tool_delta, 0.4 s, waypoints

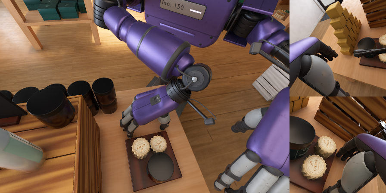R 42 600 250, 0 100 0, -98 0 -19, 131, tips 26 5 219, 37 162 221, 7 161 220, -22 161 214, -47 158 190. L 289 423 102, 1 100 0, 53 0 85, 168, tips 26 19 216, 37 -183 218, 7 -183 219, -22 -184 213, -49 -181 180. Camera 631, 4 81 59, 100 -5 0

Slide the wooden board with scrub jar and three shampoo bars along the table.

R462477457500499478537t501477497i500521497m500522499r500523500l498520491 L500501499500500500500
